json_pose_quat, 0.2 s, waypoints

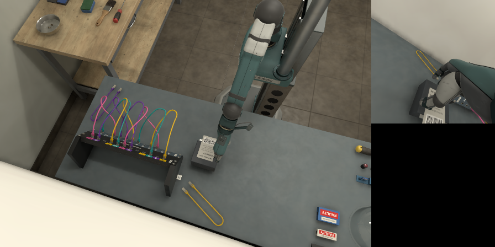R 109 613 981, -7 3 -100, 21 98 1, 42, tips 15 8 125, 15 85 125, 6 44 75. Base. Camera 114 936 2090, 16 -34 -93, -95 -30 -5
{"arm": {"position": [0.109, 0.613, 0.981], "rotation": [0.035, -0.106, -0.994, -0.010], "gripper": 0.042, "thumb": [0.015, 0.008, 0.125], "index": [0.015, 0.085, 0.125], "middle": [0.006, 0.044, 0.075]}, "base": [0.000, 0.000, 0.000]}

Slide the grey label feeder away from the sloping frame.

{"arm": {"position": [0.112, 0.613, 0.981], "rotation": [0.038, -0.106, -0.994, -0.009], "thumb": [0.015, 0.008, 0.124], "index": [0.015, 0.086, 0.125]}, "base": [0.040, 0.000, 0.001]}
